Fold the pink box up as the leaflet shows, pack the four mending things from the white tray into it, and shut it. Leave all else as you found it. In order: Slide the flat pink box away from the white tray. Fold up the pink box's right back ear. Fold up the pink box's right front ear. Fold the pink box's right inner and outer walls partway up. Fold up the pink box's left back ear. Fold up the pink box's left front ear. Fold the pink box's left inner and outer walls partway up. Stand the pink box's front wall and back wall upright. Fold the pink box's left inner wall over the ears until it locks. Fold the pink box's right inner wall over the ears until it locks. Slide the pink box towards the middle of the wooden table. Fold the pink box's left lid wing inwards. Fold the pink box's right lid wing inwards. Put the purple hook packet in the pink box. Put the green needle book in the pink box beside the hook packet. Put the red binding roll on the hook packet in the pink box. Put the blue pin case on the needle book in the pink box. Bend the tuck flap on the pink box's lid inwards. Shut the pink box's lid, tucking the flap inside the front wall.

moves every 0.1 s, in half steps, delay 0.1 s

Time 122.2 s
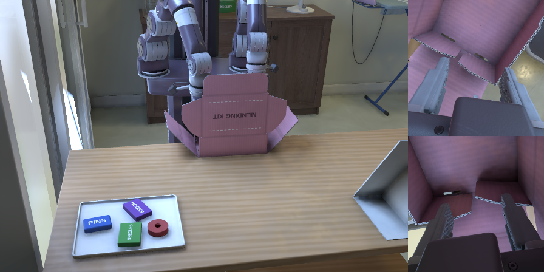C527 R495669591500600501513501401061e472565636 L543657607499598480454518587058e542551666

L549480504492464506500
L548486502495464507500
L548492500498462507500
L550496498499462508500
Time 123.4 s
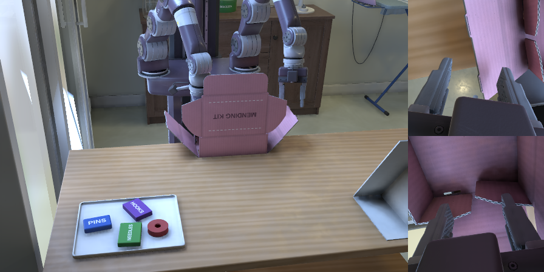C527 R495669591499600501513501401061e472565636 L576653606502597476403507521058e554551668

L548498500498462507500
L550498498501464507500
L546500499501466507500
L527500499500478503500
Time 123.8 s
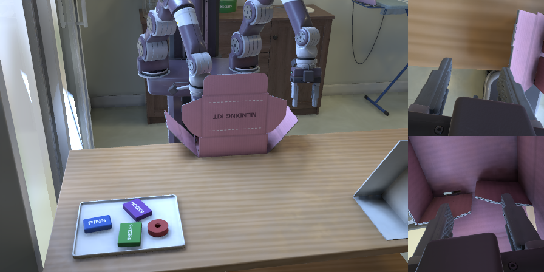C527 R495669591499600501513501401061e472565636 L587653606502597476400501494058e559553667

hold
L500498500
L498498501
L498498501500500500500
hold
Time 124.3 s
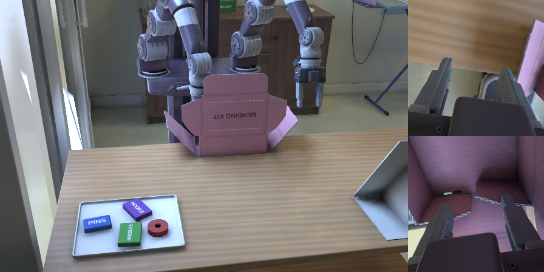C527 R495669591499600501513501401061e472565636 L589653606503597476401500487058e561553666

L495508497
L487526493
L487538493
L492540496
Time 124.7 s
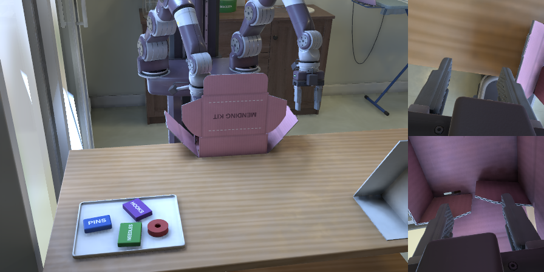C527 R495669591499600501513501401061e472565636 L588657605503597476401500487058e561554665

L483528498
L463502496500500503500
L447480494499500508500
L438470493500500513500
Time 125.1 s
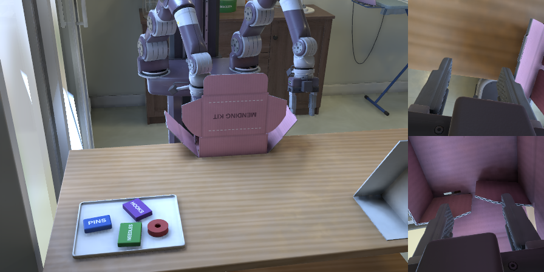C527 R495669591499600501513501401061e472565636 L583660604502597476401499487058e561556661

L433472493500500516500
L428476494500502516500
L425484496500502516500
L418494494501500517500
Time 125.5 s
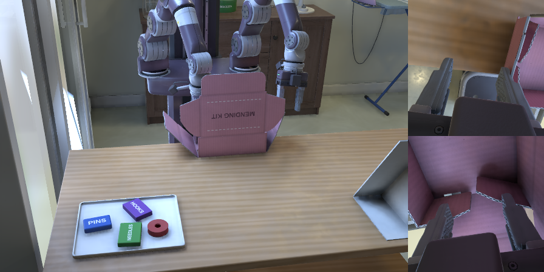C527 R495668591499600500512500401062e472565636 L569655603492597476402488487056e556553664

L418504491504502515500
L419516488509504508500
L426528488515504506500
L444536491519504505500
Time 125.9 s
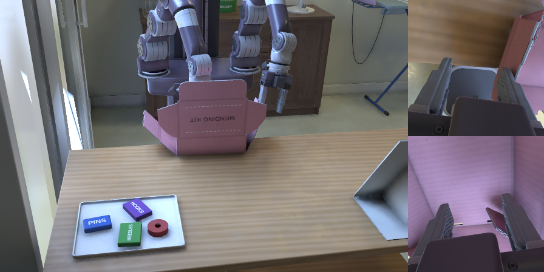C527 R495671591499600500512501401062e473565636 L553657601484597480403481488058e551553663

L460544499522504505500
L476554502519504505500
L487552500516504497500
L493540501510502484500
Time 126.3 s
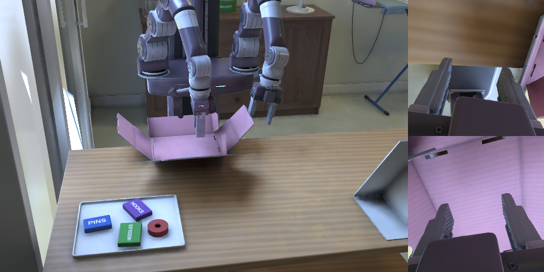C527 R495671591500600502513502401062e473566636 L545667600481598496403480488058e549560652

L496530501504500476496
L498528501501500476500
L501528502501500479496
L504530502500500484500
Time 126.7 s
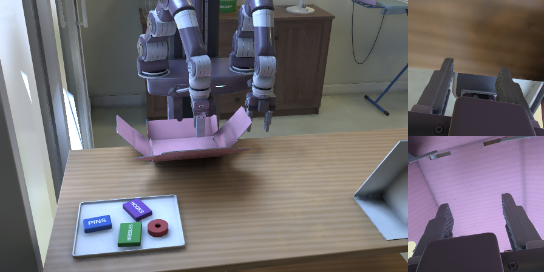C527 R495671591500600502513502401062e473565636 L545674600496600500401496487050e545564646

L507530502501500489500
L510528502501500489500
L512522506501500489491
L512512506501500492500
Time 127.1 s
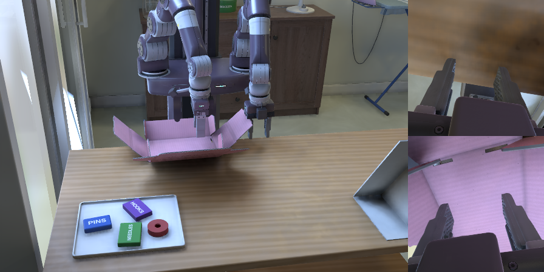C527 R495671591500600502513502401062e473566635 L546681600505600501401506487041e543567642

L514504504501500494483
L514498504
L510494502499500498476
L504492502
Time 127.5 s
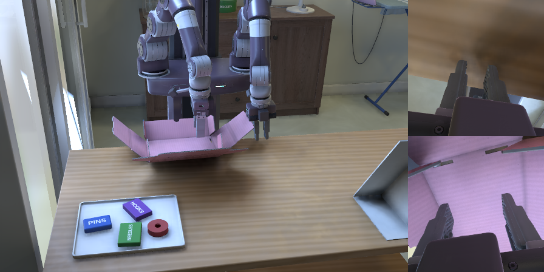C527 R495671591500600502513502401062e473566636 L549682601509600501401509487010e543568641

hold
L498494501
hold
hold
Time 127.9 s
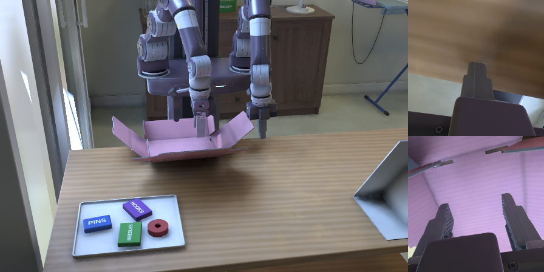C527 R495671591500600502513502401062e473566635 L550681601509600501401509487000e543568642

hold
hold
L500498503
L501496504
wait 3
Re504494492 L498504501500500503500e503500488
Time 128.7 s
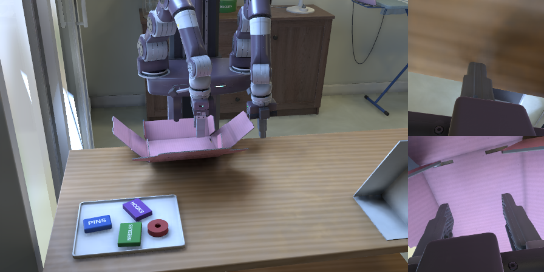C527 R495671591500600502513502401062e473566635 L550680601509600501401509487000e544567642

L498508501
L498512501499500506500
L498512501
hold
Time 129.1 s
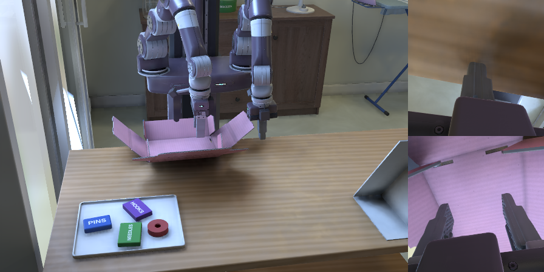C527 R495671591500600502513502401062e473565635 L550682601507600501401507487000e544568640

L500500503
hold
hold
L498498501500500500524
hold
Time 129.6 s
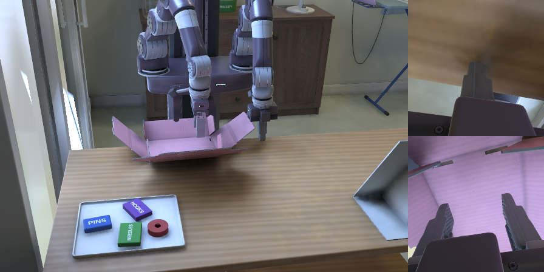C527 R495671591500600502513502401062e473565635 L550683601506600501401506487000e545568640

hold
hold
hold
L501490502500500497500
L501484502501500494500
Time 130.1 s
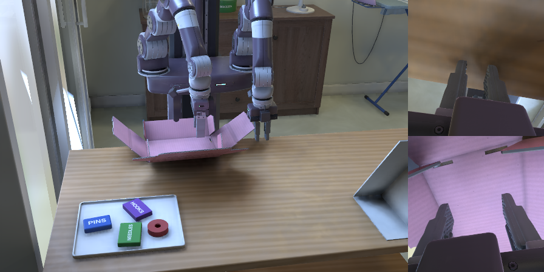C527 R495671591500600502513502401062e473565635 L550683601506600501401506487024e544568640

L500486503501500494500
L498492501500500497476
hold
L500496500
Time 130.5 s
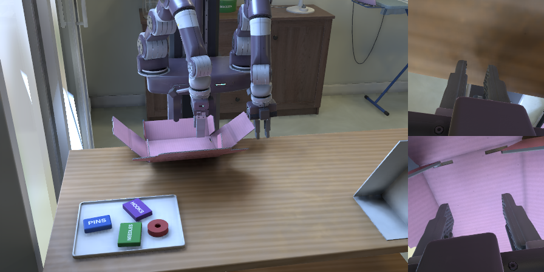C527 R495671591500600502513502401062e473565635 L550681601509600501401509487013e544567641

hold
hold
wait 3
L498504501498500501500
L498510501498500504500
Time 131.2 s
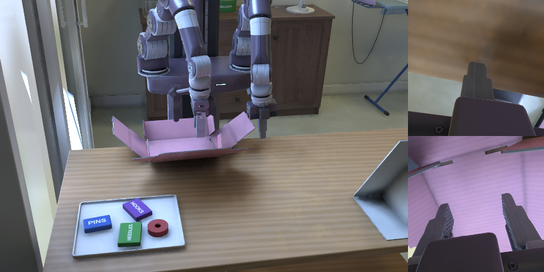C527 R495671591500600502513502401062e473565635 L550680601509600501401509487000e544567641

L500514503499500506500
L500514503
hold
L498502501
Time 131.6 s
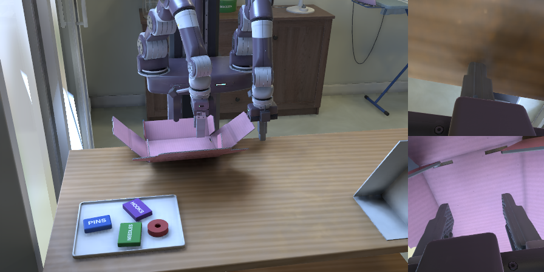C527 R495671591500600502513502401062e473565635 L550683601506600501401506487000e545568640

L498498501498500501500
hold
hold
hold
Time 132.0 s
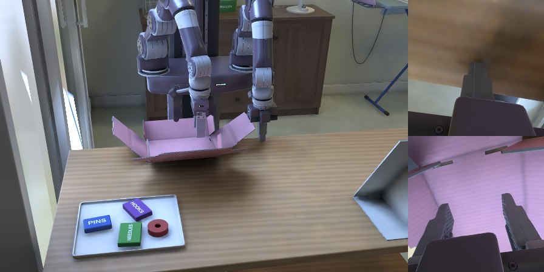C527 R495671591500600502513502401062e473565635 L550684601505600500401505487000e545568640

L498498501500500500524
hold
hold
hold
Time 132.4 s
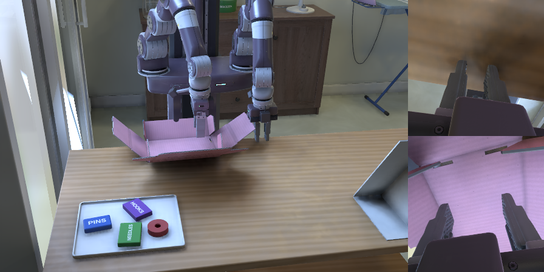C527 R495671591500600502513502401062e473565635 L550684601505600500401505487024e545568640

L501494502500500497500
L501482502501500494500
L501480502501500494500
L500488503
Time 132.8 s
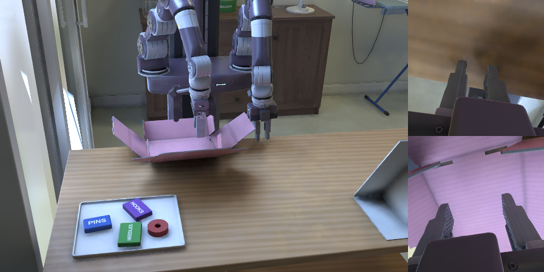C527 R495671591500600502513502401062e473565635 L550681601508600501401508487024e544568641

L498494501502500499476
hold
L498496501
hold
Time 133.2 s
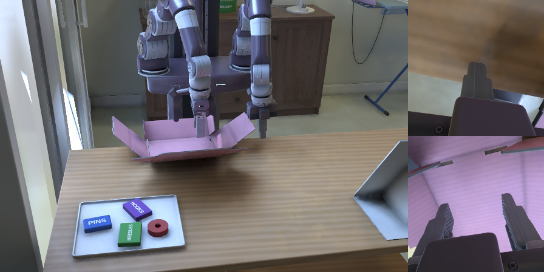C527 R495671591500600502513502401062e473565635 L550681601509600502401509487000e544567641

hold
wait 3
L501506502498500501500
L500512503498500504500
L498516501
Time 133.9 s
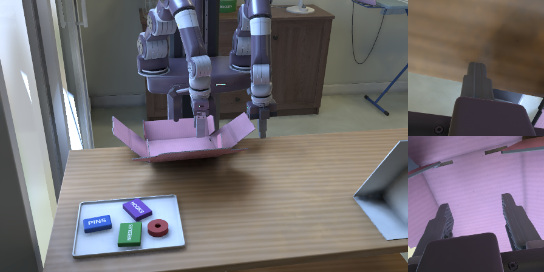C527 R495671591500600502513502401062e473565635 L550681601508600501401508487000e544567641

L498516501498500504500
hold
hold
L498498501500500500500
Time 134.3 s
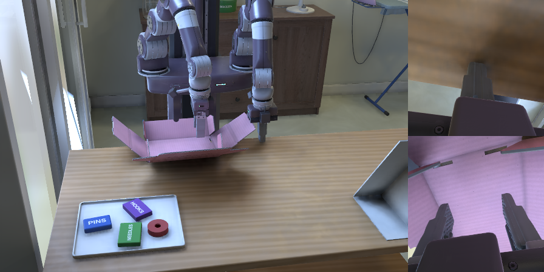C527 R495671591500600502513502401062e473565635 L550684601506600500401506487000e545569640

hold
hold
L501498502500500500524
hold
L498498501
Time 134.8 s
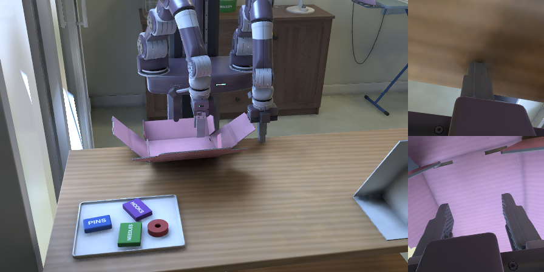C527 R495671591500600502513502401062e473565635 L550684601505600501401505487000e545569640

hold
L498496501
L501486502500500497500
L501476502502500493500
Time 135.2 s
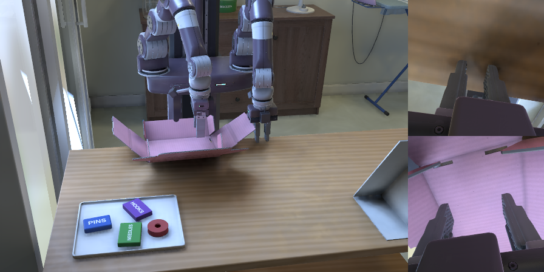C527 R495671591500600502513502401062e473565635 L550684601506600501401506487024e545568640

L500480503501500494500
L498490501500500497476
hold
hold
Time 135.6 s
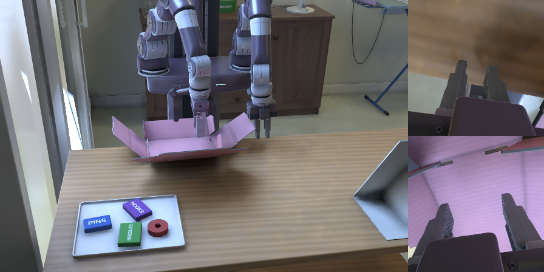C527 R495671591500600502513502401062e473565635 L550681601509600501401509487020e544567641

L500496503
L500496503
hold
hold
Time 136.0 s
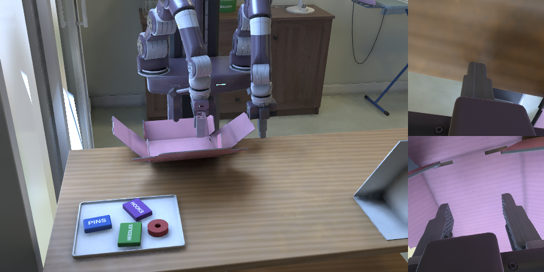C527 R495671591500600502513502401062e473565635 L550680601509600502401509487000e544567641

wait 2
L501466514495514507500
L504434527489528512500
L503428533487532513500
L499438531489534509500
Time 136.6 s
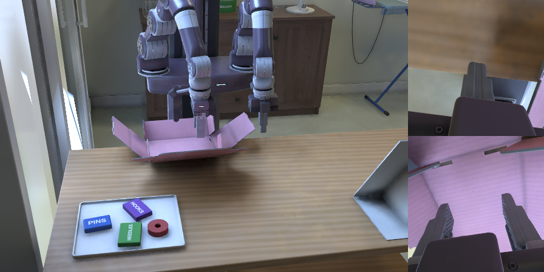C527 R495671591500600502513502401062e473565635 L550674603505600497400505497000e545561648

L494452528491536505500
L488466527490536500500
L486474527490536498500
L483476527492538496500
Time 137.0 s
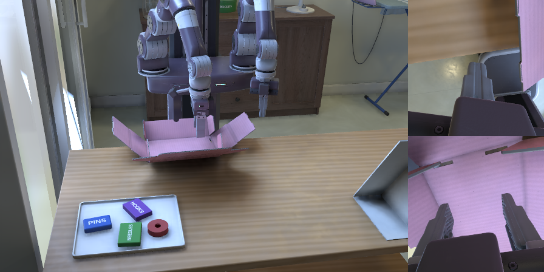C527 R495671591500600502513502401062e473565635 L549663610499599487404502526000e545551663

L483478527493536495500
L483480527492536493500
L482484525492536493500
L480486523494534492540
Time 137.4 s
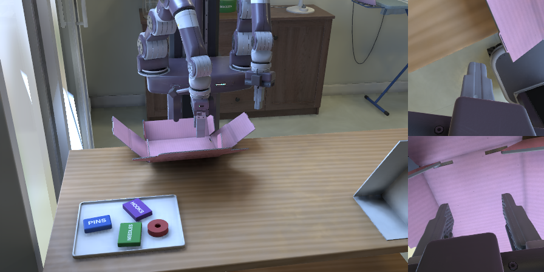C527 R495671591500600502513502401062e473565635 L546659615499598482413508549000e544548670

L478488523494534489540
L477492519494534487540
L475496517496534483540e483498521
L474498516498532481540e482502519
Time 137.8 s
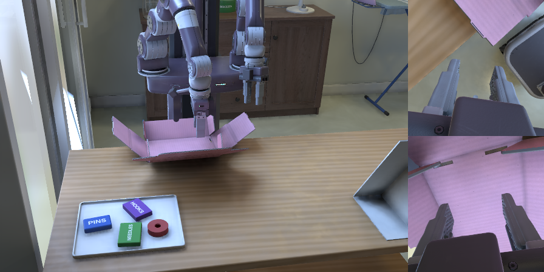C527 R495671591500600502513502401062e473565635 L542656619501597477429517569040e541546676

Re498502501 L473500517497532480525e484504518
R500500503500500500526 L473502517497532480500e484502513
R503506507e502500499 L474502516497530480500e486504511
R510510512497498500500e510500500 L473502514497530480500
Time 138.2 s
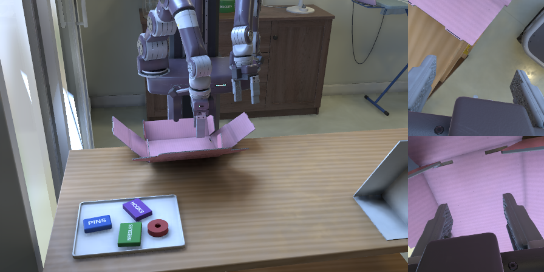C527 R495671591500600502513502401079e473565635 L536657623510596473451528583094e538546680

R514512514 L473502514498532481500
R513512516499498498500 L474502516498532481500
R511512517499498498500 L474502516497532480500
R511512514 L474500516496530483500
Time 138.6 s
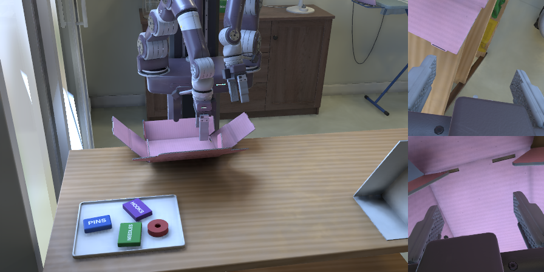C527 R498674594500600501514501401088e475565635 L530657626518593468476536590094e535547682

R506506511500498500500 L485500510498518488500
hold
hold
hold
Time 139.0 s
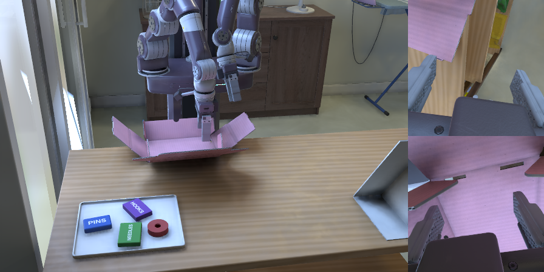C527 R499676596500600500515500401088e476566635 L527657628522590463493539592094e533548683

hold
hold
R500498503
R499496506 L498498504
hold
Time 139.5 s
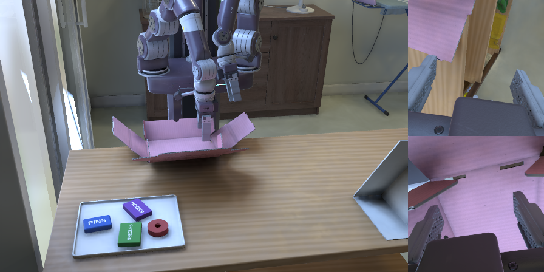C527 R499676596500600500515500401088e476566635 L527658628521591464493539592094e533548683

hold
hold
hold
B500497500
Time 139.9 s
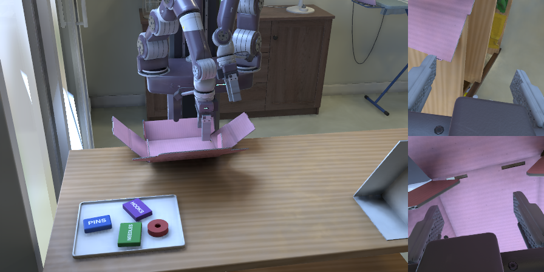C527 R499675596500600500515500401088e476565636 L526657628521591464493539592094e533548683

B501487501
B502472503
B503458504
B504448504
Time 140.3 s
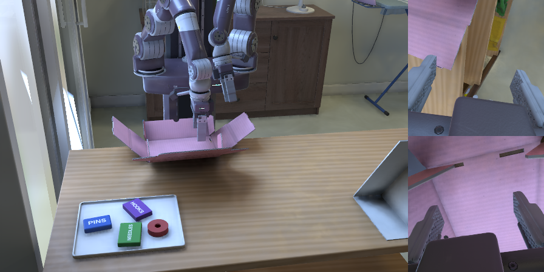C527 R493675595500600500516500401088e471565634 L520658627521591464492539592094e527548682

B504443504
B504443505
B503448505
B503458504
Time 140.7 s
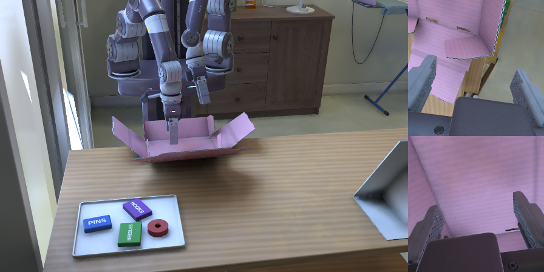C527 R469675589500600500517500401088e449565629 L496657621522591464491539592094e505548677

B502471502
R504498502498500501500 B501486501
hold
hold
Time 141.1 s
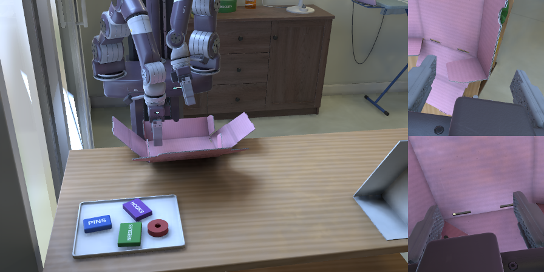C527 R459675587500600500518500402088e436565626 L486657619523591464491539592094e492548675

hold
hold
hold
hold
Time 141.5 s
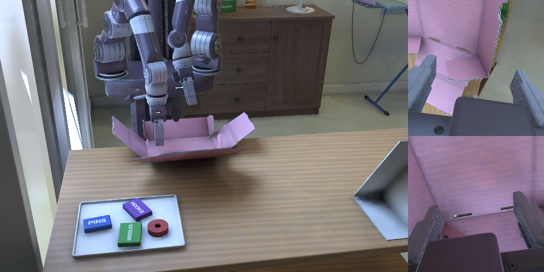C527 R460675587500600500518500402088e437565626 L487657619522591464490539592094e492548675

hold
R503528503 L498526491
R503554503 L495554481
R500550503 L496562473
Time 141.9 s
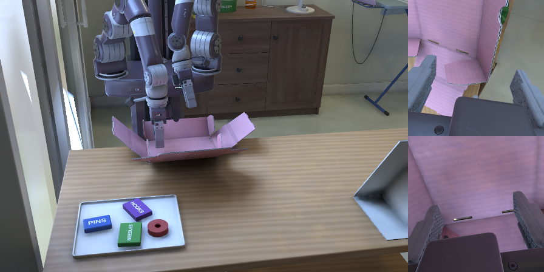C527 R461679587500600500518500402088e437567625 L487661618523591464490539592094e491549672

R500530503 L497554471
R500518503 L502534470
R500514503 L503516469
R500514503 L505498471501500502500
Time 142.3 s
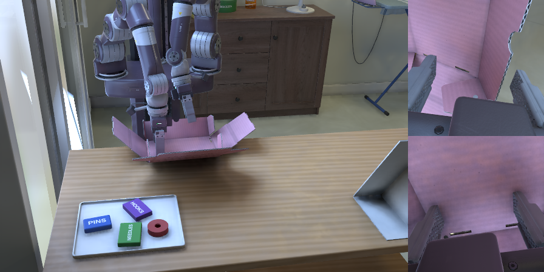C527 R461685587500600499518499402088e440571622 L487671611523591464491538592094e487557661

L504484473504500502500
L505478471505500503500
L504480463505498503500
L506486459505498503500
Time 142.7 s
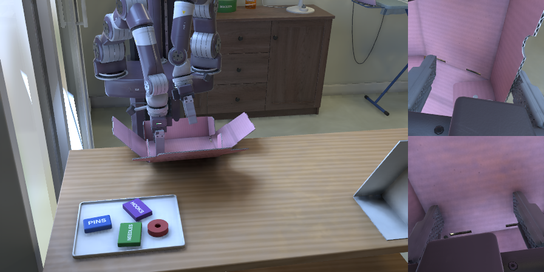C527 R461685587500600499518499402088e440571621 L488669605521592468490535593094e487556657

L504494461505500503500
L504512473505500503500
L503530488507498505500
L503540497513498510500
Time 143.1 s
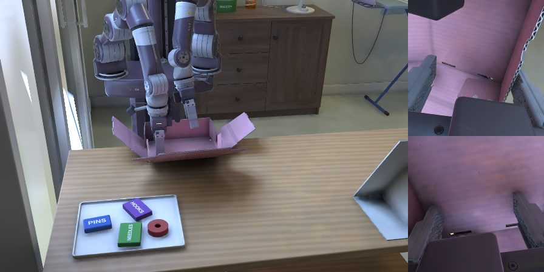C527 R461685587500600499518499402088e440571621 L488670599519594473488530595094e488556651

L504538499520498515500
L503534497522498518500
L503532497523498520500
L500534497522500518500
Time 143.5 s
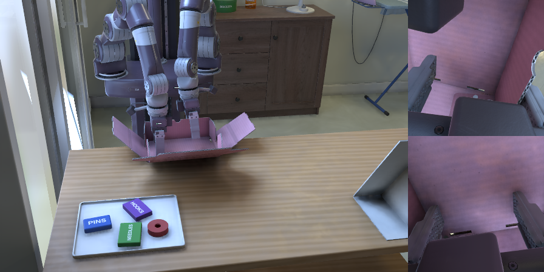C527 R461685587500600499517499402088e440571621 L489677599509599488483513598094e490561642

L499536498518500516500
L500530500510500510500
L500524500
L502520499
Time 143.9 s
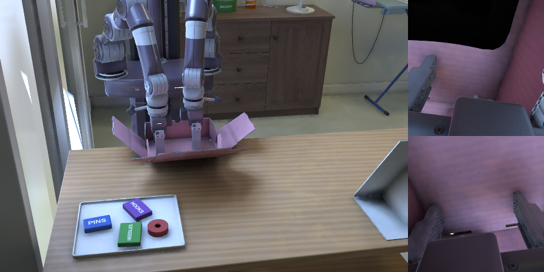C527 R461685587500600499517499402088e440571621 L489684599500600500483500598094e494567634

L502518499
L500518500
hold
hold
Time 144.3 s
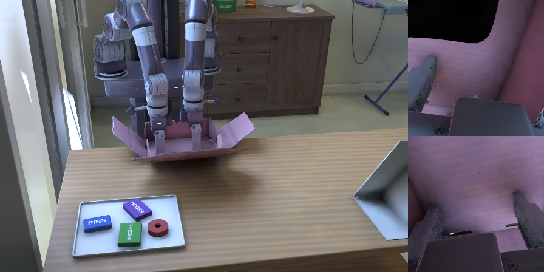C527 R461685587500600499517499402088e440572621 L489686598500600497483503598094e494568633

R500482497501500502506 L500516500
R502452486500500500500 L500518500
R505430452496500498500 L501520502
R508432424494500499500 L501522502
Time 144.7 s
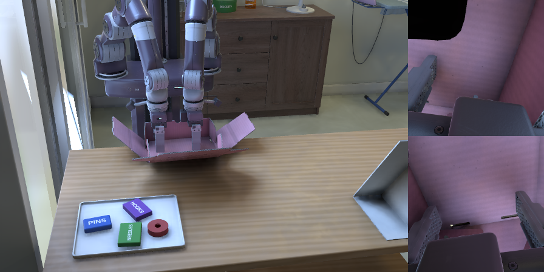C527 R461679585500600499517499402094e438569623 L489686598500600496482504598094e493568633

R509448403494500499500 L501522502
R508464398494500499500
R505482432
hold
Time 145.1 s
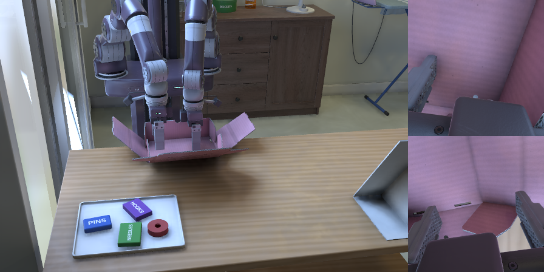C527 R462668566501600495517495402094e436571620 L489686598500600495482505598093e493568633

hold
R502500499
R497500497
R477504493
